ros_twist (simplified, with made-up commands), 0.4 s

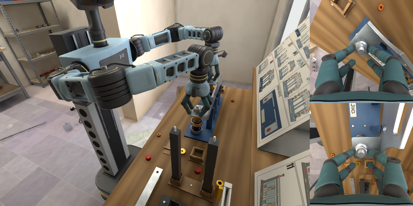R 498 -27 146, -1 0 -100, 100 -2 -1, 30, tips 19 -23 131, 19 23 131, -19 23 131, -19 -22 131. L 487 280 147, 0 0 -100, 67 -74 0, 30, tips 19 23 131, 19 -23 131, -19 -22 131, -19 23 131. Base. Camera 616 -557 543, -42 73 -55, 89 44 -10

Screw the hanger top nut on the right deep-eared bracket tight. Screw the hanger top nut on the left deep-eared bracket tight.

right_twist: {linear: {x: -0.002, y: 0.002, z: -0.001}, angular: {x: 0.01, y: -0.01, z: -0.17}}
right_gripper: {position: 0.019}
right_thumb: {thumb_x: 0.000, thumb_y: 0.012, thumb_z: 0.000}
right_index: {index_x: 0.000, index_y: -0.014, index_z: 0.000}
right_middle: {middle_x: 0.000, middle_y: -0.012, middle_z: 0.002}
right_ring: {ring_x: 0.000, ring_y: 0.011, ring_z: 0.000}
left_twist: {linear: {x: -0.005, y: 0.003, z: -0.002}, angular: {x: 0.01, y: -0.01, z: -0.19}}
left_gripper: {position: 0.020}
left_thumb: {thumb_x: -0.001, thumb_y: -0.012, thumb_z: 0.000}
left_index: {index_x: 0.000, index_y: 0.012, index_z: 0.000}
left_middle: {middle_x: 0.000, middle_y: 0.011, middle_z: 0.001}
left_ring: {ring_x: 0.000, ring_y: -0.013, ring_z: 0.001}
cmd_vel: {linear: {x: 0.000, y: 0.000}, angular: {z: 0.000}}
